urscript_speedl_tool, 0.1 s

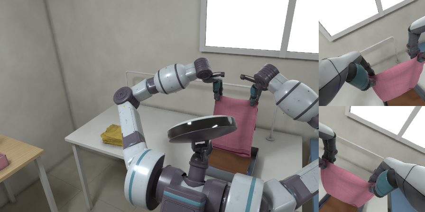R 477 590 1193, -10 98 15, 46 -9 88, 0, tips 20 50 152, 30 66 155, 6 66 153. L 311 590 1280, 18 98 0, -45 8 -89, 0, tips 22 -49 153, 30 -67 155, 5 -61 154. Base. Camera 1816, -2 44 90, 100 4 0

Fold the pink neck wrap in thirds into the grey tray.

speedl(in_tool([-0.005, -0.064, 0.016, 0.00, 0.00, 0.00]), a=5) # right
rq_move(255) # right
set_thumb([0.000, 0.000, 0.000]) # right
set_index([0.000, 0.000, 0.000]) # right
set_middle([0.000, 0.000, 0.000]) # right
speedl(in_tool([-0.001, 0.066, 0.014, -0.03, -0.01, 0.00]), a=5) # left
rq_move(255) # left
set_thumb([0.000, 0.000, 0.000]) # left
set_index([0.000, 0.000, 0.000]) # left
set_middle([0.000, 0.000, 0.000]) # left
set_base([0.000, 0.000, 0.00])
